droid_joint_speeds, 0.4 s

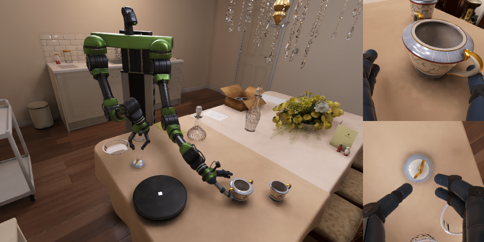R joints -43 34 90 24 -104 121, 503 185 117, 18 -14 -97, 31 -93 19, 32, tips 0 -25 146, 12 24 146, -12 24 147. L joints 29 27 65 -38 -26 147, 642 688 47, 3 91 -41, 100 -4 0, 126, tips 0 75 146, 12 -74 147, -12 -74 147. Torso joints 500. Camera 1352 495 735, -89 -8 -45, -11 99 5

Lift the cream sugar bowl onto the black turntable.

[0.00, 0.00, 0.00, 0.00, 0.00, 0.00, 0.74, 0.000, 0.000, 0.000, 0.000, 0.000, 0.000, 0.000, 0.000, 0.000, 0.01, -0.14, 0.25, 0.13, -0.08, -0.15, 0.00, 0.000, 0.000, 0.000, 0.000, 0.000, 0.000, 0.000, 0.000, 0.000, 0.000]
